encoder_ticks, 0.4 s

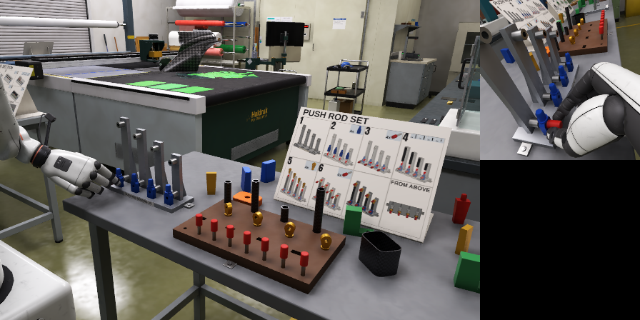R joints -56 55 87 143 -86 49, 605 357 16, 76 -1 -64, -1 -100 1, 3, tips 22 49 176, 23 82 178, 9 65 89, -15 61 79, -31 59 73. Torso joints 575. Base. Camera -53 -539 462, 79 51 -33, 55 -83 2
1415,2677,3036,3671,1070,2602,3,22,49,176,23,82,178,9,65,89,-15,61,79,-31,59,73,575,0,0,2048

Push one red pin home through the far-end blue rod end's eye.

1414,2676,3037,3671,1070,2603,9,21,44,176,22,87,179,9,64,90,-15,61,79,-30,59,73,575,0,0,2048
